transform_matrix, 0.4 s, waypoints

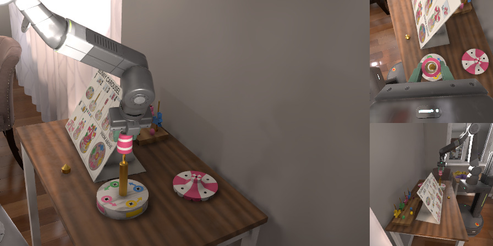R 489 -29 1042, 18 47 -86, 93 -36 1, 43. Base. Camera -57 -792 1570, 64 62 -45, 73 -68 10
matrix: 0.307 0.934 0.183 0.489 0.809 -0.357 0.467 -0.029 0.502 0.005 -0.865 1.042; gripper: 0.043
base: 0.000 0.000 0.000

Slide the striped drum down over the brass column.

matrix: 0.307 0.934 0.184 0.489 0.809 -0.358 0.467 -0.029 0.502 0.006 -0.865 0.941; gripper: 0.033
